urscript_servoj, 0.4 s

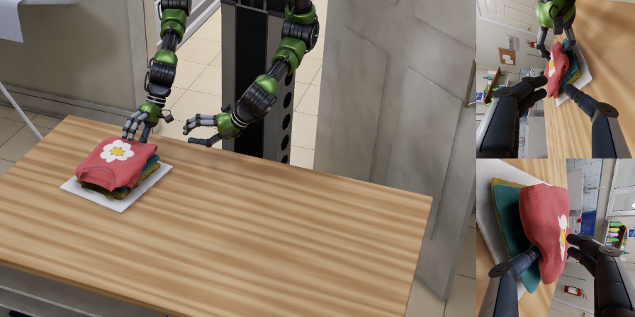R joints -27 -18 97 -15 -52 30, 488 -100 81, 94 5 -34, 34 2 94, 34, tips 0 -26 145, 12 25 147, -12 25 147. L joints 6 -18 104 34 -78 -65, 422 75 128, 48 -83 -29, -28 17 -94, 25, tips 0 22 146, 12 -21 146, -12 -21 147. Torso joints 770. Base. Camera 1855 1087 1293, -70 -41 -58, -51 86 1
servoj([-0.4663, -0.3186, 1.6999, -0.2637, -0.9059, 0.5301]) # right
rq_move(187) # right
set_thumb([0.000, -0.026, 0.145]) # right
set_index([0.012, 0.025, 0.147]) # right
set_middle([-0.012, 0.025, 0.147]) # right
servoj([0.1034, -0.3224, 1.8130, 0.5855, -1.3696, -1.1389]) # left
rq_move(204) # left
set_thumb([0.000, 0.022, 0.146]) # left
set_index([0.012, -0.021, 0.146]) # left
set_middle([-0.012, -0.021, 0.147]) # left
set_torso([0.770])
set_base([0.000, 0.000, 0.0000])

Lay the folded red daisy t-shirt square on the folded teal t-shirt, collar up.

servoj([-0.4600, -0.3187, 1.7146, -0.2587, -0.9189, 0.5187]) # right
rq_move(172) # right
set_thumb([0.000, -0.034, 0.145]) # right
set_middle([-0.012, 0.024, 0.146]) # right
set_base([0.000, 0.000, -0.0001])
